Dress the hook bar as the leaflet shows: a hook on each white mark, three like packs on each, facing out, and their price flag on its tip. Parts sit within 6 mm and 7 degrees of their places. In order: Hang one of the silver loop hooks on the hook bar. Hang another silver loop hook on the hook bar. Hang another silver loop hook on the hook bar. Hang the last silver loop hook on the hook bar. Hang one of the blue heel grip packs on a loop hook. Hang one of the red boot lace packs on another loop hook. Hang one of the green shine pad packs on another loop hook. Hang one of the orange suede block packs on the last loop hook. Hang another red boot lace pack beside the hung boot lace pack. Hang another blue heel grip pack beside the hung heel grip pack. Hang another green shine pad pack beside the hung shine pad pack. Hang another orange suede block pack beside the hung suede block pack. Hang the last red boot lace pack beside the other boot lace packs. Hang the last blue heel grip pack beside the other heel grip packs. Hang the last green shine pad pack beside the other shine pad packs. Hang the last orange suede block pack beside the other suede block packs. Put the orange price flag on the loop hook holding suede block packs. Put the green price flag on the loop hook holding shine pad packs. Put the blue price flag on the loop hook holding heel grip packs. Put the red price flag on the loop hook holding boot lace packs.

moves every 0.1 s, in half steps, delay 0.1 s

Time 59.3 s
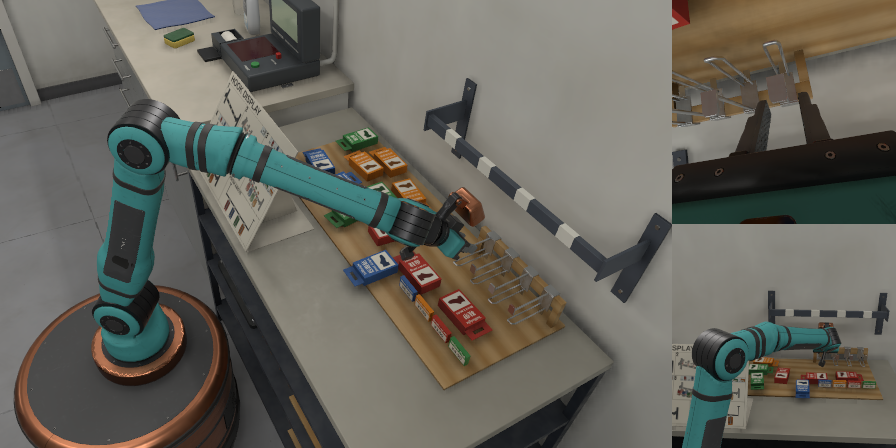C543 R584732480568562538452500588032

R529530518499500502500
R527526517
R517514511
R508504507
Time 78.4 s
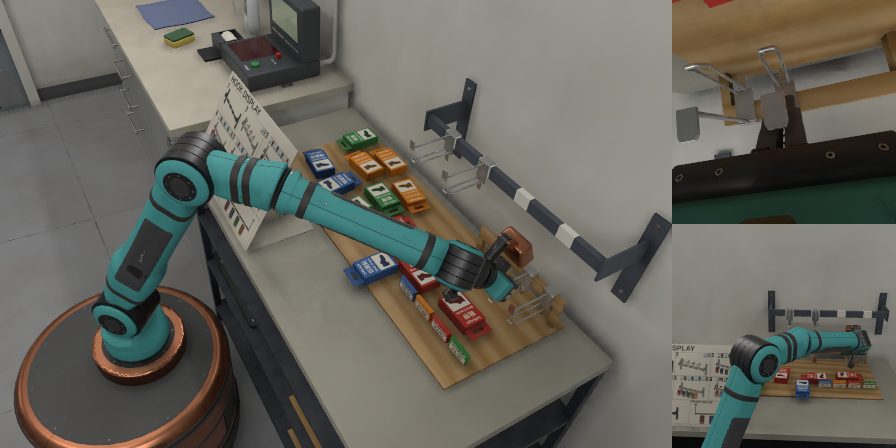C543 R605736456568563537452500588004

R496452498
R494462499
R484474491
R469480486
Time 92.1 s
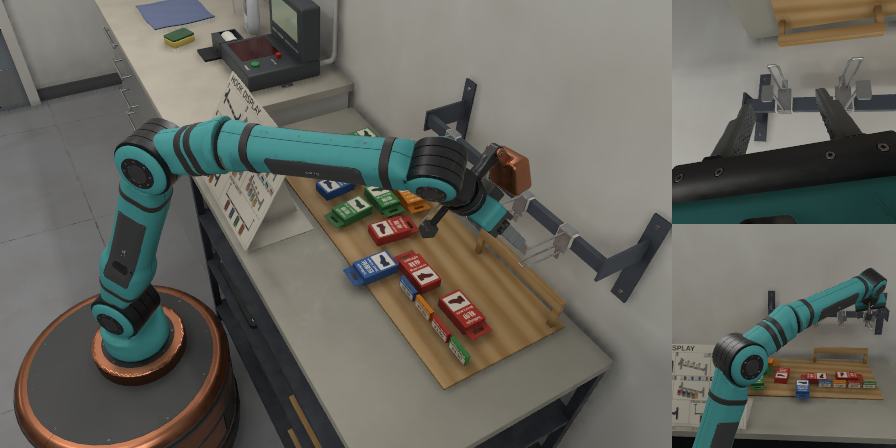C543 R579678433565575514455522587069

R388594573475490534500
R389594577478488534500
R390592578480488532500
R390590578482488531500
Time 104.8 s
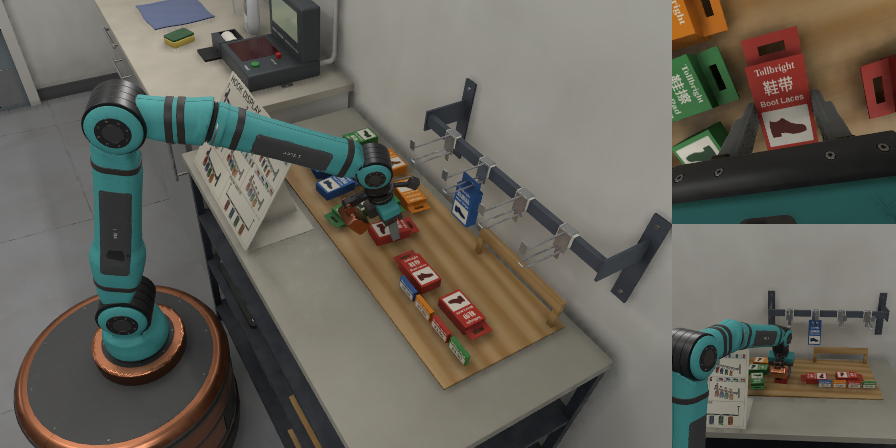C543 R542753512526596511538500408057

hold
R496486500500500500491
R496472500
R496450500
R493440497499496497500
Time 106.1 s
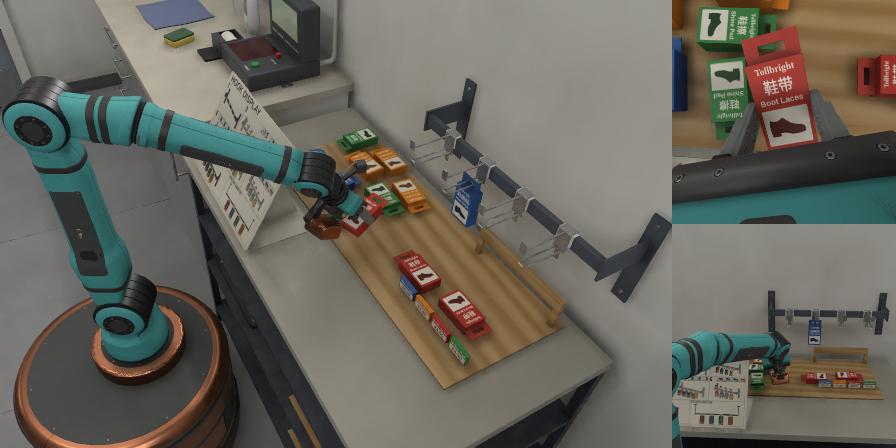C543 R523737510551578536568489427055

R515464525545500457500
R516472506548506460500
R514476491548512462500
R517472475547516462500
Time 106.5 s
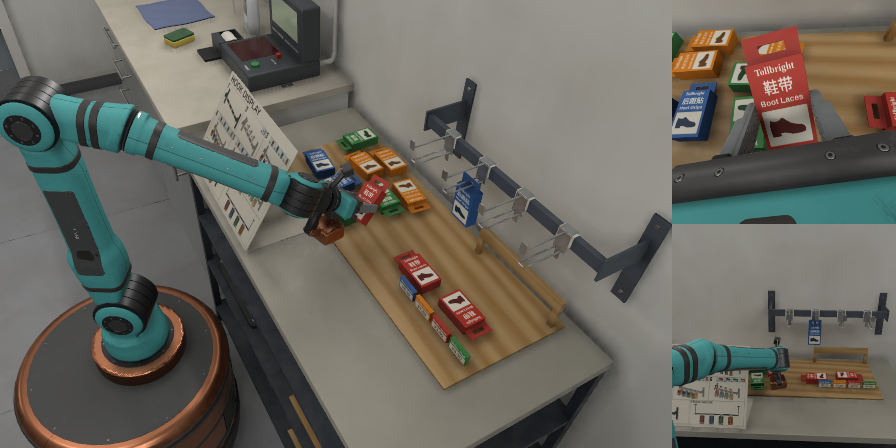C543 R526731514568550554565493425055

R524460465546518458500
R538438456547520450500
R552420457545520443500
R564414467541518441500
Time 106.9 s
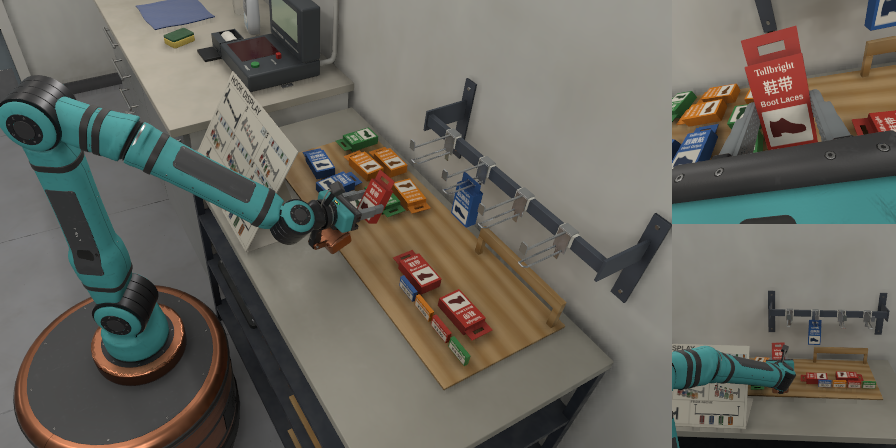C543 R531724508582515555556500417055

R568422480535516442500
R557446495527510453500
R540466503519506467500
R519482506511502481500
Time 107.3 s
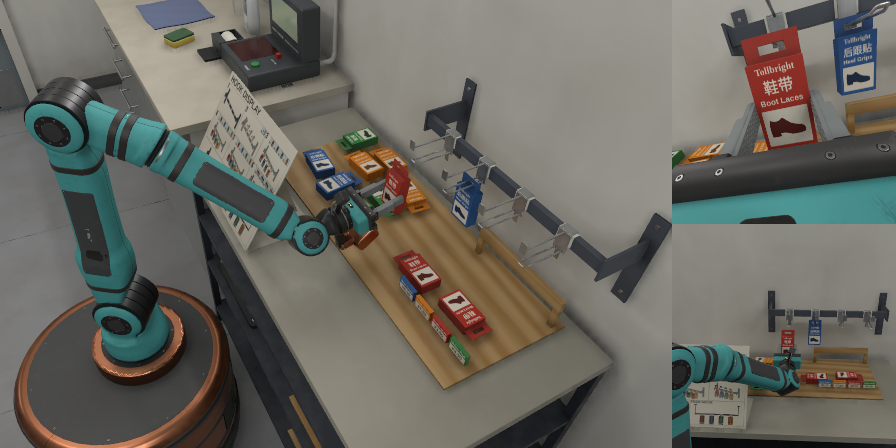C543 R542712504585479547548500413055

hold
hold
hold
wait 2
R499496502
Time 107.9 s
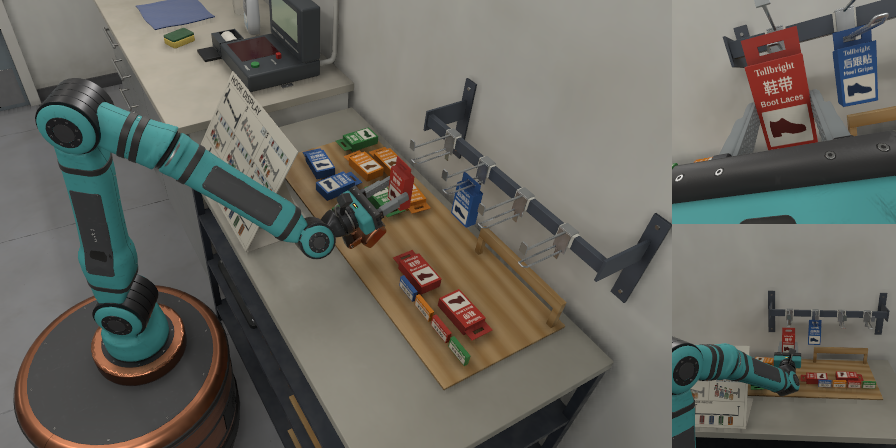C543 R544711505584472546548500412055

R498496504
hold
hold
hold
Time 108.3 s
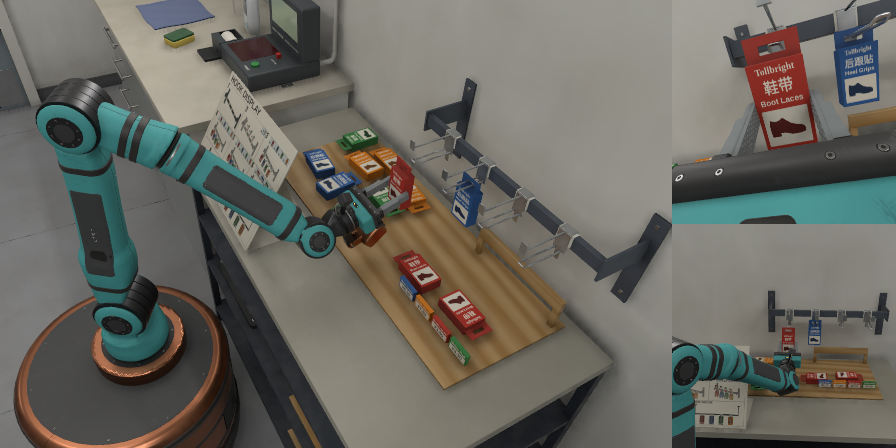C543 R544711506584472546548500412055

R507490504
R516482509500502500500
R525484513
R528490515
R532498517
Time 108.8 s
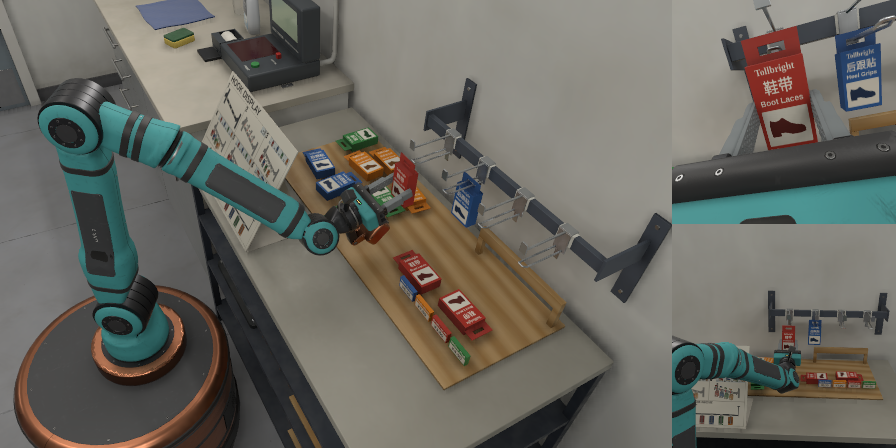C543 R547709507585472546547500412055

R534502521
R545502526
R555500532
R563496536
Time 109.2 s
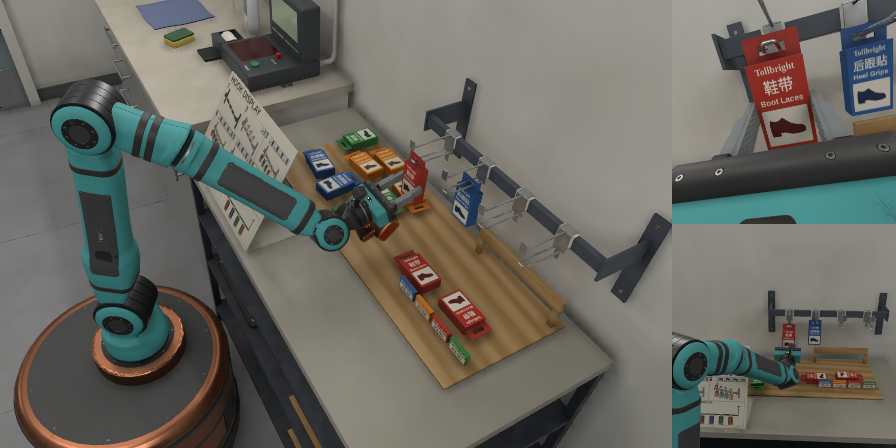C543 R553710510585472545547500412055

R561498535
R543496525
R526496516
R510498507
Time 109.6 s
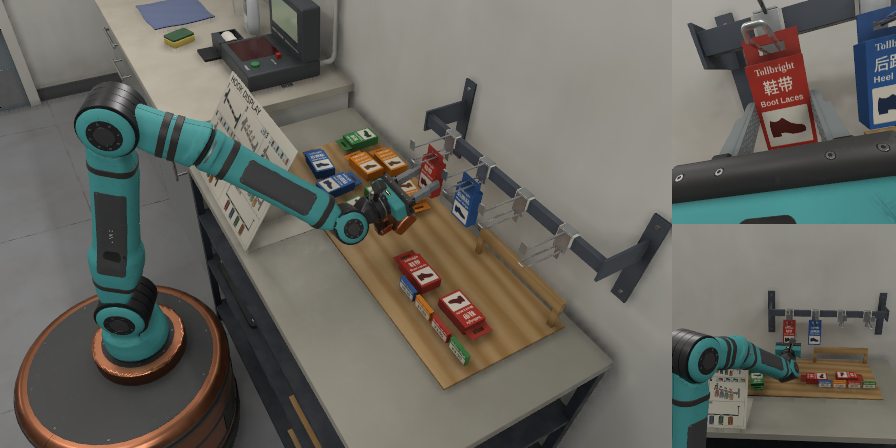C543 R564710516585472545547500412055

hold
hold
hold
hold
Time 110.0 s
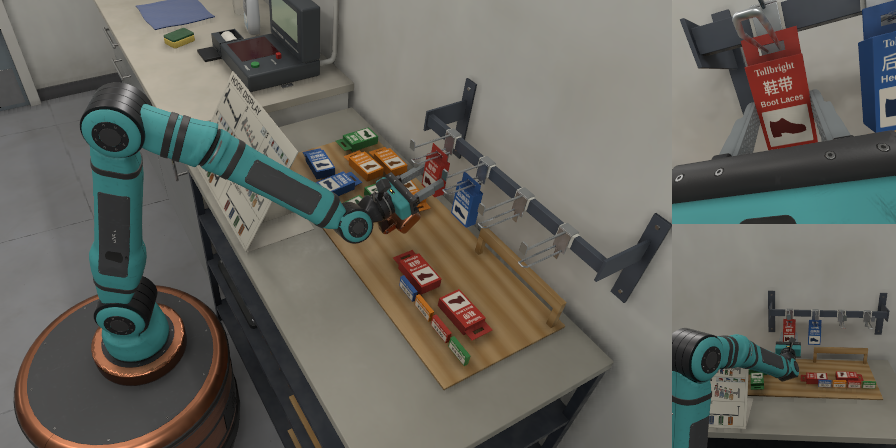C543 R566710517585472545547500412055

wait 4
R496496498500500500513
hold
hold
R497498501
R492498498
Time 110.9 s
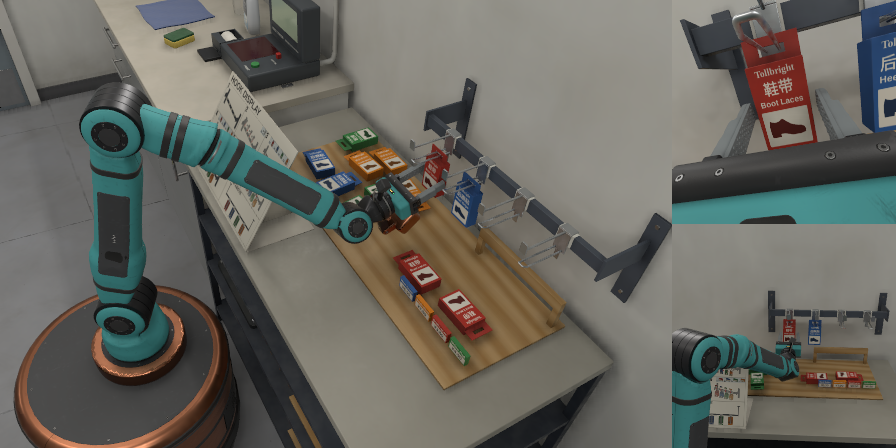C543 R566710517585472545547500412068

R483498493
R466496484
R446496473
R431496486481490492500
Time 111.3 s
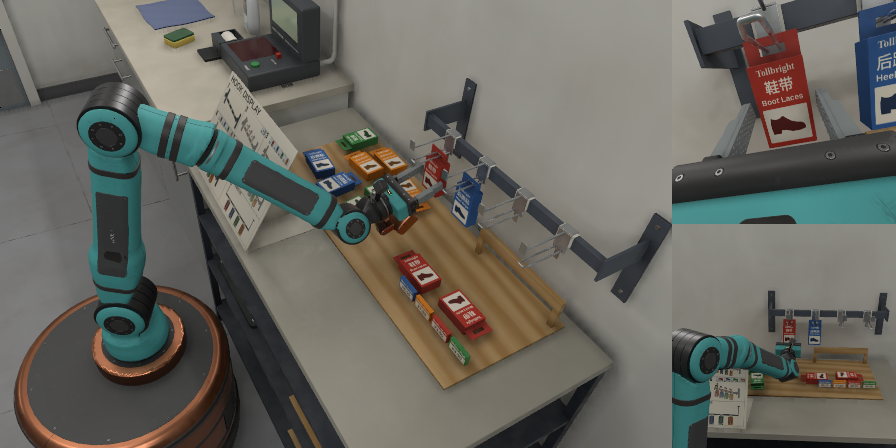C543 R564710516585472545547500412068

R422494515449472482500
R419502551419454469495
R415512577405444461500
R412528592405438454500
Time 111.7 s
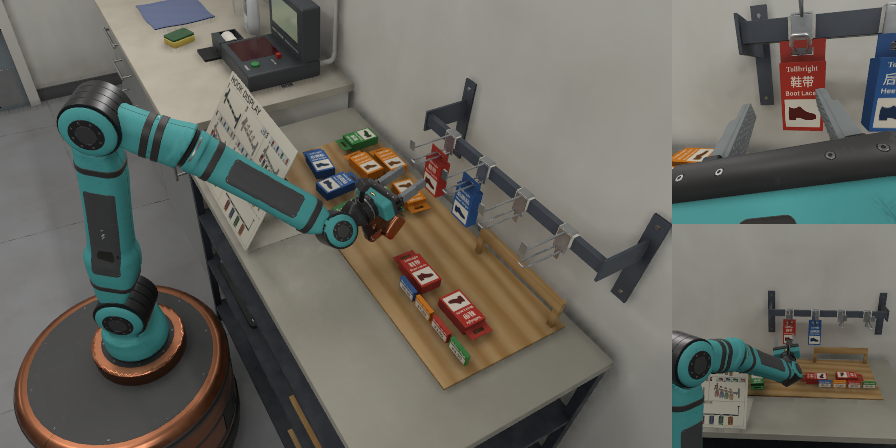C543 R551710517576478562557475422067

R409536596408434450500
R408542592412428447500
R409544584416426445500
R411544576419422443500
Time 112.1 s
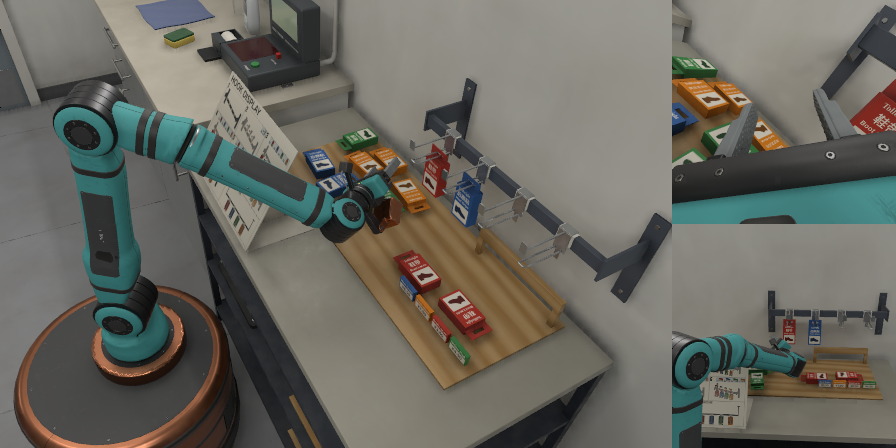C543 R536716533543504590562427473064

R416540566422420441500
R423534556428418440500
R437530544433416439500
R452528533437414436500
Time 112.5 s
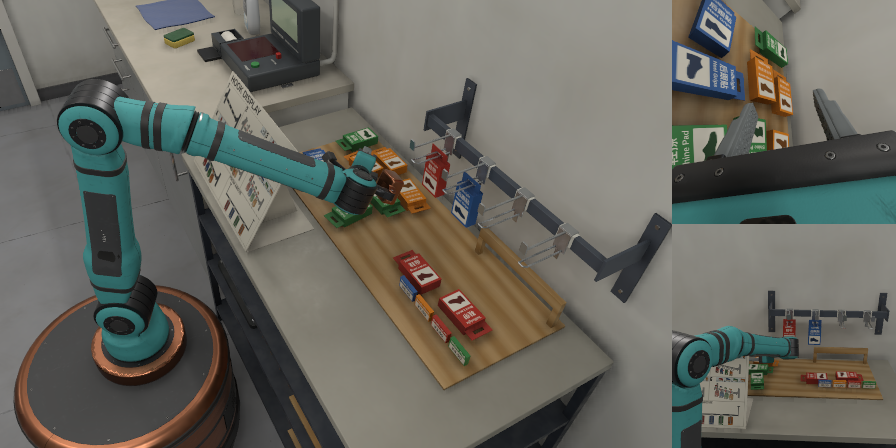C543 R522723545508539592530412536064

R468526523439412433500
R488526512445412430500
R507526504450412431500
R527528495454410432500
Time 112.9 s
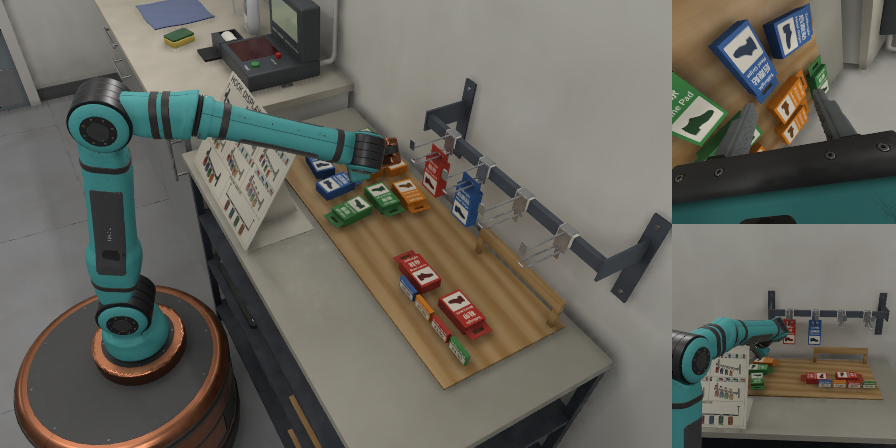C543 R515728550488572569469431566064

R540530489457406436500
R548530485458402440500
R554530485459398446500
R557530483459396454500
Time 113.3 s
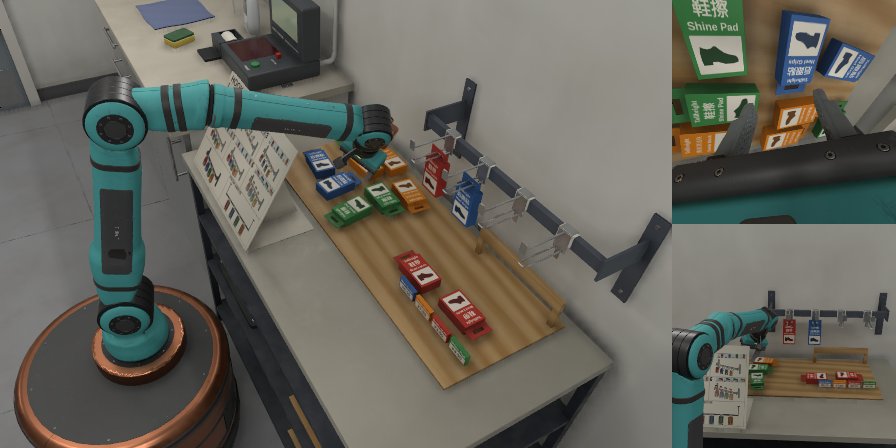C543 R522734548490591540416471545064

R560528483457394462500
R560526482458400469500
R555522482459410477500
R544518485467430486500
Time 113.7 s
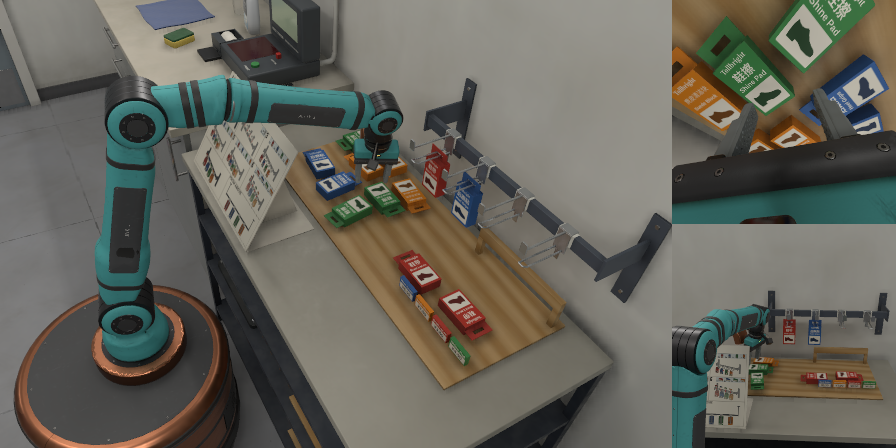C543 R532740545498599511401499488064

R532512490477452492500
R517508494486472497500
hold
hold
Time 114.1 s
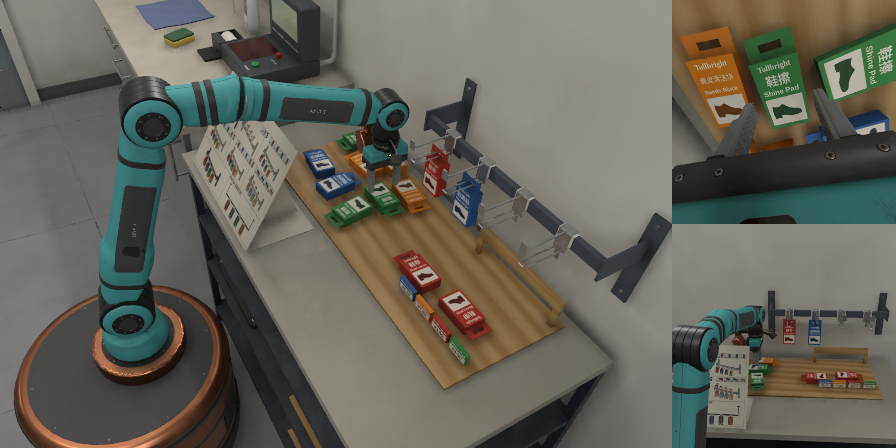C543 R539743543503600495411500454063

R497496501
hold
hold
R500518500500498500500
R501538498
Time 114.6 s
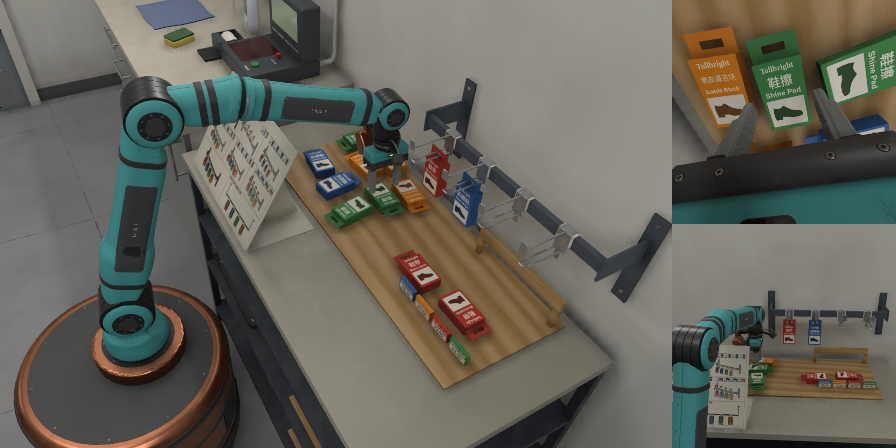C543 R540743543503600494412500453063

R501550498
R499544497
R498528499
R498514499
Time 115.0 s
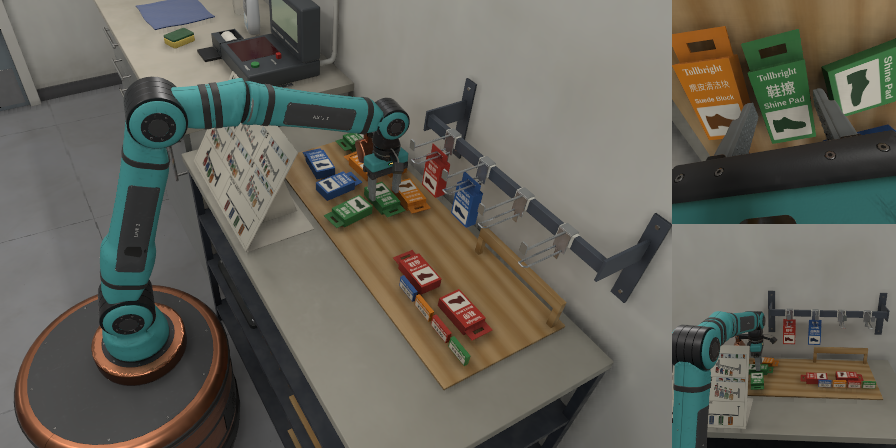C543 R540750543503600494412500452063

hold
hold
R497498501499500497491
hold
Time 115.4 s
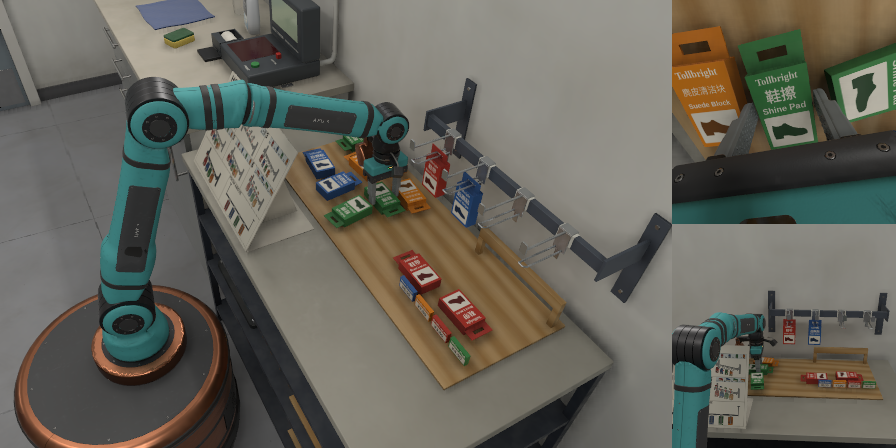C543 R540752542503600494412500452063

hold
R498498499500500500493
hold
hold
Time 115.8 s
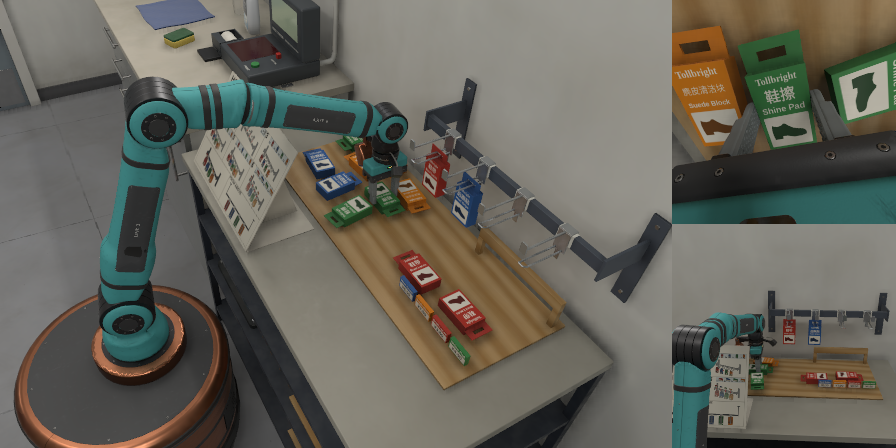C543 R540752543504600494412500452056

hold
hold
R497486501500500500492
R496472500
R490450497
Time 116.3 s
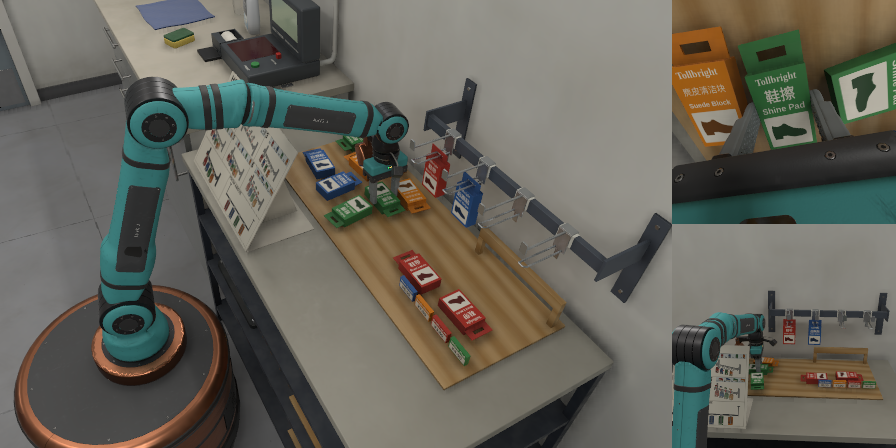C543 R540752543504600494412500452056

R481436492503504499500
R471422495514526496500
R457418500526552494500
R442430509538578503500
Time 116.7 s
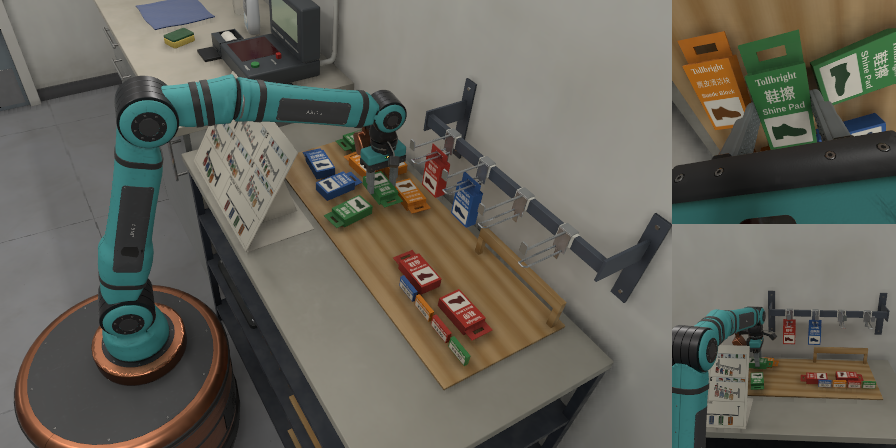C543 R537741542504600498409503459056

R429450518545590517500
R423470522547594534500
R422484521546594544500
R427490512545592554500
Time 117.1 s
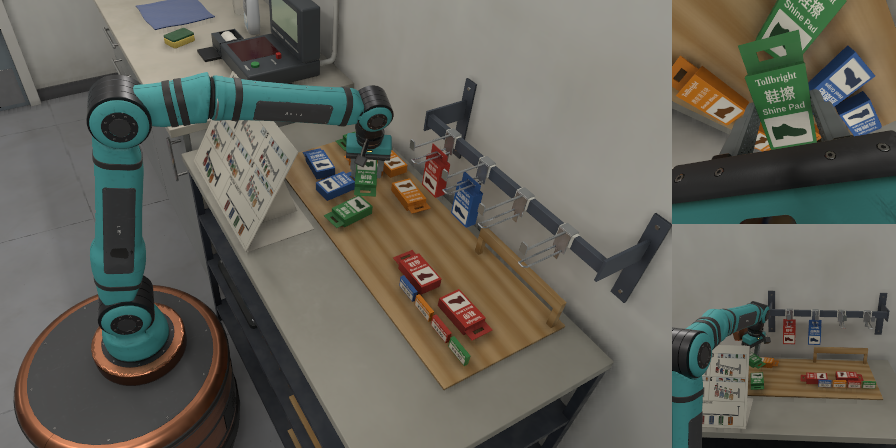C543 R525733545499597522401496512056

R435494499544592559500
R445498483540592560500
R459500467537590562500
R473502450536590563500
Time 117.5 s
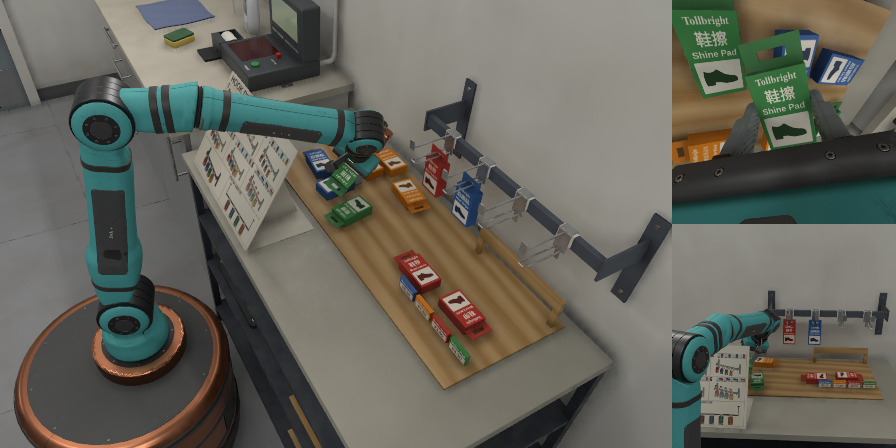C543 R515732544488585550430457556056

R491502437536590562500
R509498423537590560500
R526494412539590559500
R544486400542588556500
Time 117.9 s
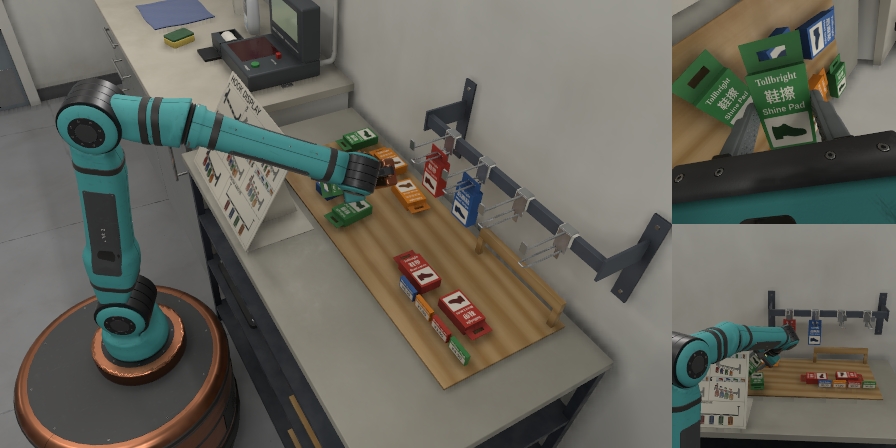C543 R514733533493567574488426566056

R559480391545588555500
R573472380549588552500
R580468373553586547500
R584464365556582544500
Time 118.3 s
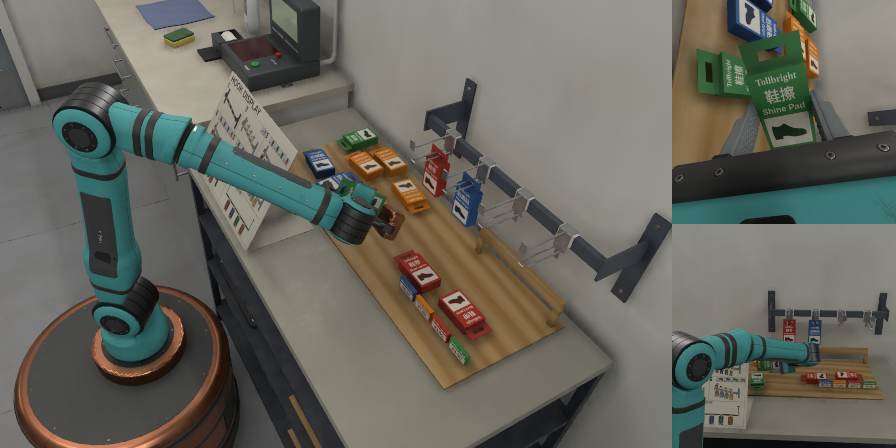C543 R525729513518546587544417534056

R585464362559578542500
R585464358562574542500
R584464358566572540500
R586464359570568538500
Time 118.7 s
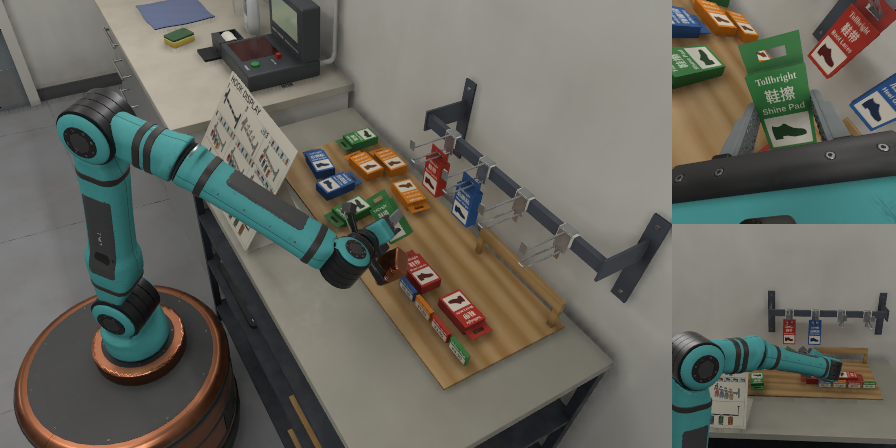C543 R540724489550524583569431479056

R589464360573566535500
R596458369575560531500
R600454383574554528500
R598452408567542520500
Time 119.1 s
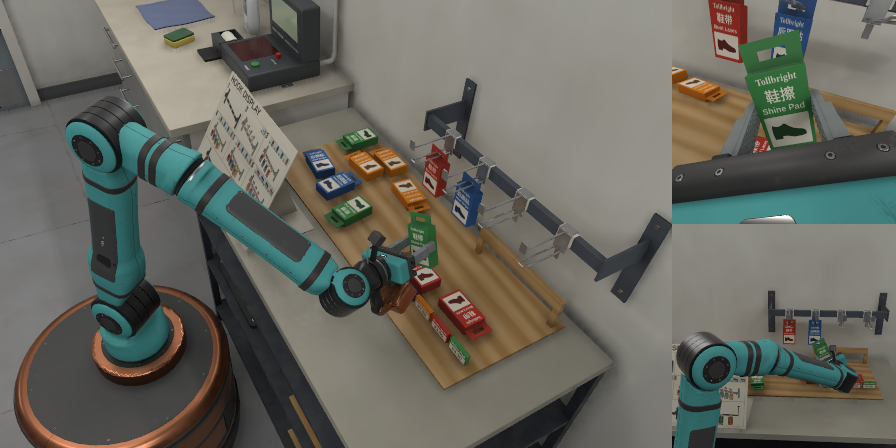C543 R556717465576504565563467429056

R588454435553532514500
R567462464537520506500
R544470483524512503500
R522482494
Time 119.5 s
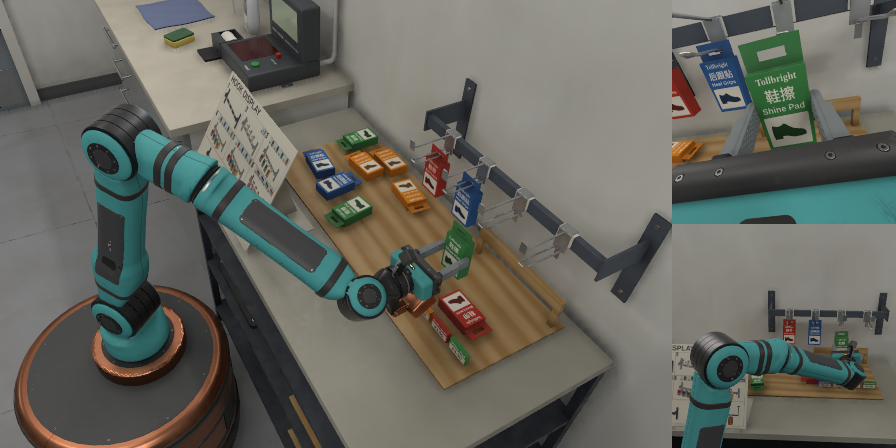C543 R571711454586494550550497413056

R507488499
hold
hold
R499496502500502500500
hold
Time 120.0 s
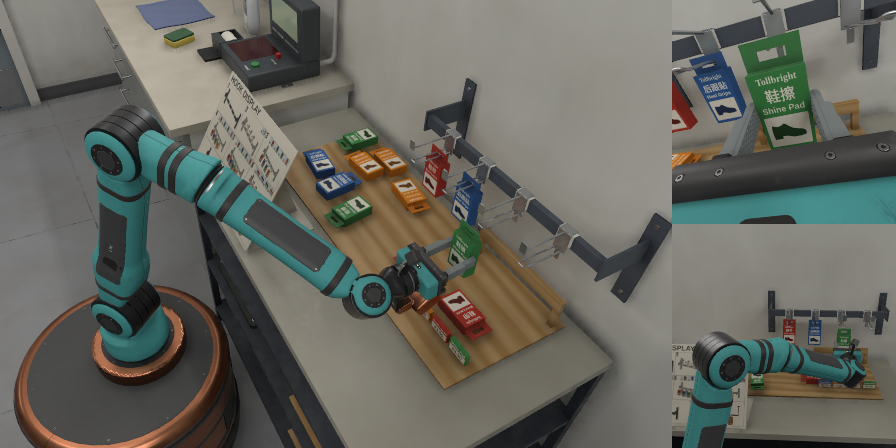C543 R573709453587492549549500413056

R497496501
R497496501
R505490503499500502500
R514484508498500504500
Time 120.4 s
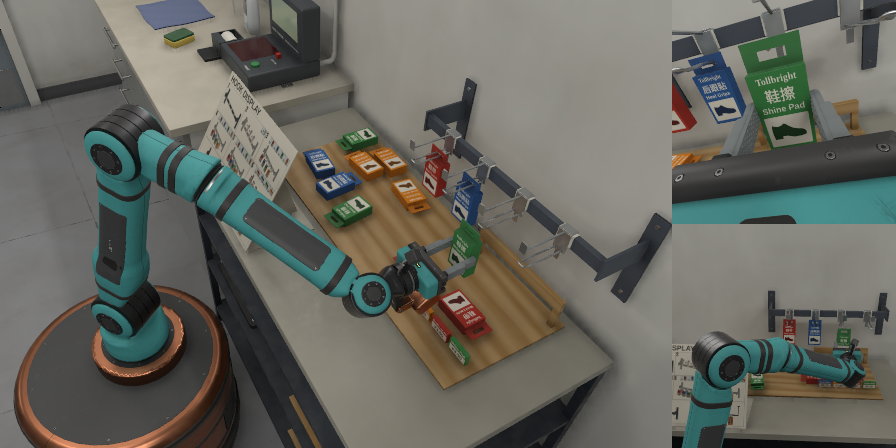C543 R573709453588493548548500412056

R523484512
R525490516
R531498519
R534502521
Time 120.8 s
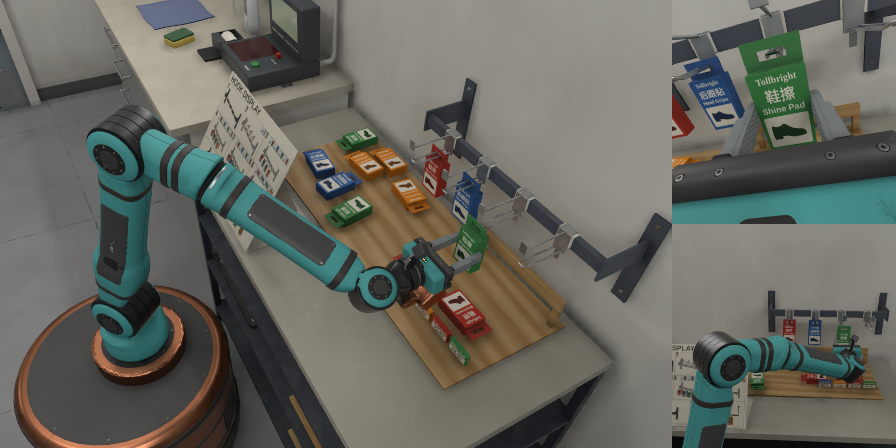C543 R577707455588494548548500412056

R545502527
R555498532
R562498536
R561498534
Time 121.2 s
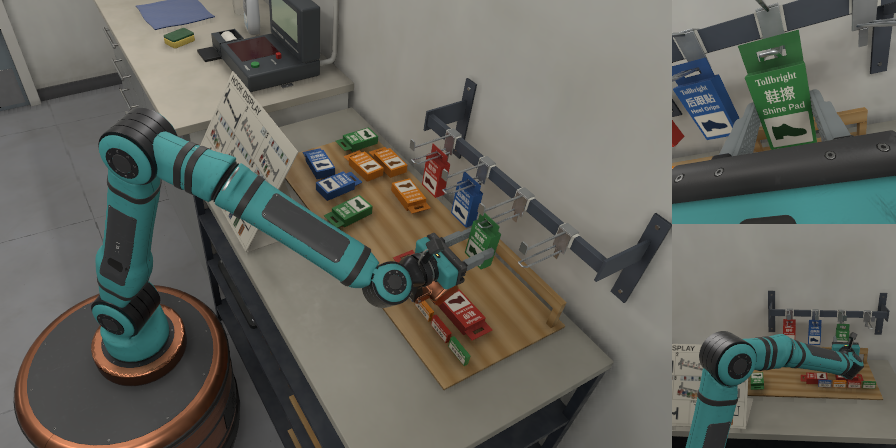C543 R584708459588494548548500412056

R546498525
R527496517
R510498508
hold
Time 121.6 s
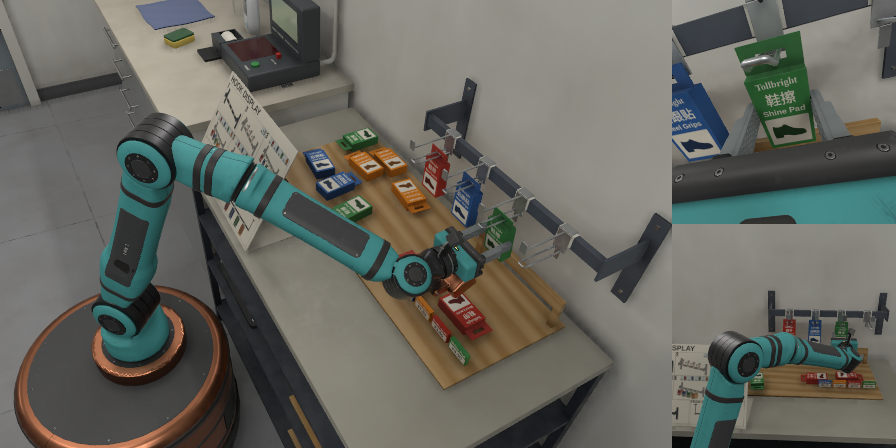C543 R594709464588494548548500412056

hold
R496496500497500505500
R494494499493500512500
R490492497489500519500
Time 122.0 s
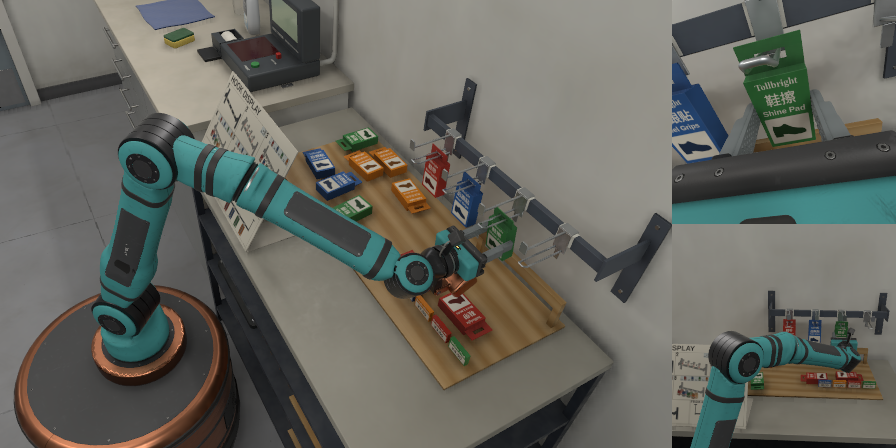C543 R594709465588496548548500412056

R491492495487500520500
R493494496489500519500
R498496499492500514500
R503498504495500509500
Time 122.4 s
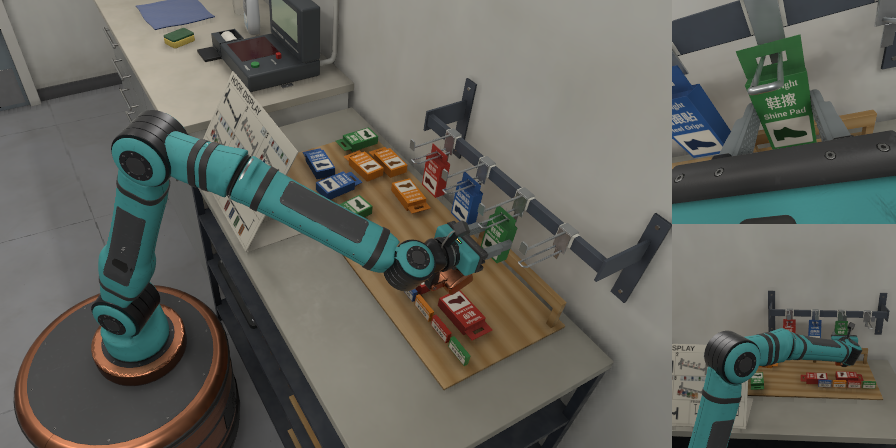C543 R593708464587509548548500412056

R506498506
R504500505
hold
hold
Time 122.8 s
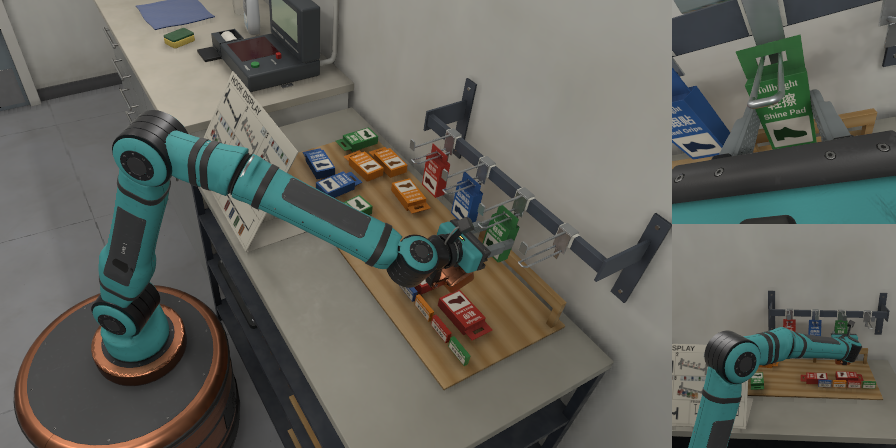C543 R594708465587512548548500412056

R499500502499500502513
hold
hold
hold
